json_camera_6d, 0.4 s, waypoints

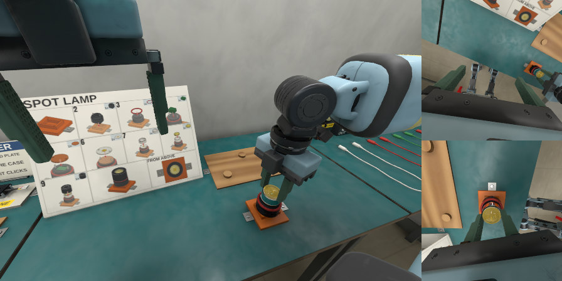R 145 112 362, -1 85 53, 52 46 -72, 38. L -118 -7 180, 0 85 53, 88 -25 40, 110. Base. Camera 378, 0 -85 -53
{"right": {"position": [0.145, 0.112, 0.362], "rotation": [0.857, -0.267, 0.441, 0.515, 0.457, -0.725], "gripper": 0.038}, "left": {"position": [-0.118, -0.007, 0.180], "rotation": [-0.470, -0.467, 0.749, 0.883, -0.249, 0.399], "gripper": 0.110}, "base": [0.000, 0.000, 0.000]}

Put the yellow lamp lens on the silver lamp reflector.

{"right": {"position": [0.145, 0.113, 0.362], "rotation": [0.857, -0.267, 0.441, 0.516, 0.457, -0.725], "gripper": 0.048}, "left": {"position": [-0.118, -0.007, 0.180], "rotation": [-0.470, -0.467, 0.749, 0.883, -0.249, 0.399], "gripper": 0.110}, "base": [0.000, 0.000, 0.000]}
